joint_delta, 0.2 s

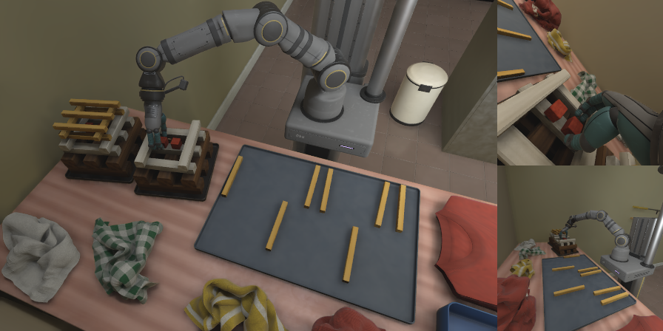R joints 61 42 6 62 33 65 -80, 439 -393 138, 0 0 -100, 98 21 0, 34, tips 12 16 104, 18 62 105, 3 63 105. Torso joints 536. Base. Camera 904 56 790, -56 -23 -80, -34 94 -3

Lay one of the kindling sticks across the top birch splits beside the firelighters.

R500497499492498509506499t500499500i500499500m500500500 B500500500
